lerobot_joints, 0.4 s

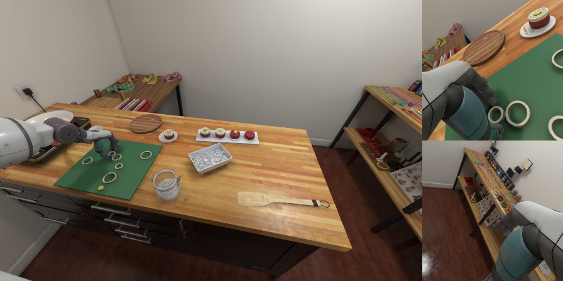R joints 125 102 -82 129 69 -102 65, 422 -585 1307, 0 0 -100, 69 -72 0, 119, tips 21 -14 152, 30 130 154, 6 130 155. L joints 79 85 -88 93 78 -32 14, 622 641 931, 0 0 -100, -100 0 0, 36, tips 21 -30 154, 30 -86 155, 6 -86 155. Torso joints 539. Base. Head 12 41. Camera 148 16 1525, 74 15 -66, 20 -98 0
{"right_j1.pos": 124.8, "right_j2.pos": 101.8, "right_j3.pos": -81.8, "right_j4.pos": 129.1, "right_j5.pos": 69.0, "right_j6.pos": -102.4, "right_j7.pos": 64.7, "right_grip.pos": 100, "right_thumb_x.pos": 21.3, "right_thumb_y.pos": -13.6, "right_thumb_z.pos": 151.9, "right_index_x.pos": 29.9, "right_index_y.pos": 129.6, "right_index_z.pos": 153.6, "right_middle_x.pos": 5.8, "right_middle_y.pos": 130.3, "right_middle_z.pos": 154.5, "left_j1.pos": 79.2, "left_j2.pos": 85.2, "left_j3.pos": -88.0, "left_j4.pos": 92.6, "left_j5.pos": 77.9, "left_j6.pos": -31.7, "left_j7.pos": 14.2, "left_grip.pos": 30, "left_thumb_x.pos": 21.1, "left_thumb_y.pos": -29.7, "left_thumb_z.pos": 153.6, "left_index_x.pos": 30.1, "left_index_y.pos": -85.9, "left_index_z.pos": 154.6, "left_middle_x.pos": 6.0, "left_middle_y.pos": -85.8, "left_middle_z.pos": 154.7, "t1.pos": 539.1, "forward.pos": 0.0, "left.pos": 0.0, "turn_left.pos": 0.0, "pan.pos": 11.6, "tilt.pos": 41.2}

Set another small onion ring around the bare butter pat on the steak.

{"right_j1.pos": 124.9, "right_j2.pos": 101.7, "right_j3.pos": -81.8, "right_j4.pos": 129.1, "right_j5.pos": 69.0, "right_j6.pos": -102.4, "right_j7.pos": 64.7, "right_grip.pos": 100, "right_thumb_x.pos": 21.2, "right_thumb_y.pos": -13.5, "right_thumb_z.pos": 151.9, "right_index_x.pos": 30.0, "right_index_y.pos": 129.5, "right_index_z.pos": 153.6, "right_middle_x.pos": 5.7, "right_middle_y.pos": 130.2, "right_middle_z.pos": 154.5, "left_j1.pos": 79.2, "left_j2.pos": 84.9, "left_j3.pos": -88.0, "left_j4.pos": 92.3, "left_j5.pos": 78.4, "left_j6.pos": -32.2, "left_j7.pos": 13.7, "left_grip.pos": 21, "left_thumb_x.pos": 21.1, "left_thumb_y.pos": -35.1, "left_thumb_z.pos": 153.5, "left_index_x.pos": 30.1, "left_index_y.pos": -80.9, "left_index_z.pos": 154.6, "left_middle_x.pos": 6.0, "left_middle_y.pos": -81.3, "left_middle_z.pos": 154.7, "t1.pos": 538.9, "forward.pos": 0.0, "left.pos": 0.2, "turn_left.pos": 0.0, "pan.pos": 11.6, "tilt.pos": 41.2}
